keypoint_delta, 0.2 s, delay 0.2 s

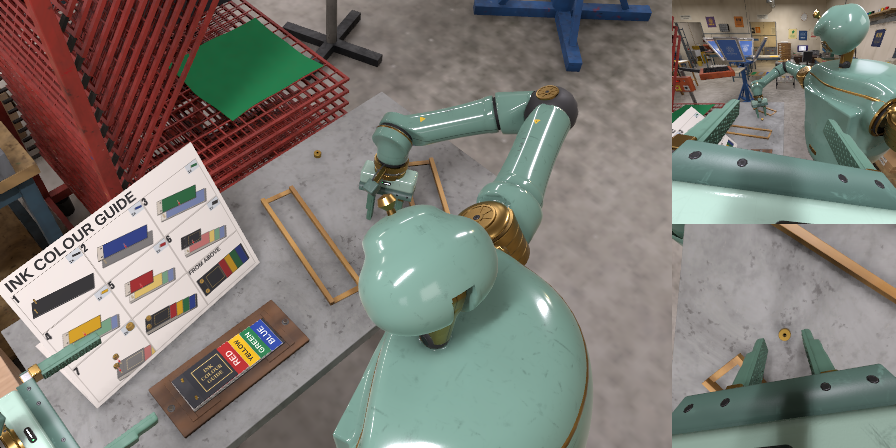R 106 1161 889, -7 98 -21, -95 -1 30, 46. L -255 762 335, 74 7 67, 64 23 -73, 110. Base. Camera 1201, 0 80 60, 100 0 0

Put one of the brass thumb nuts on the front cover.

R492509475515505543515506543 L500500500 B500500500
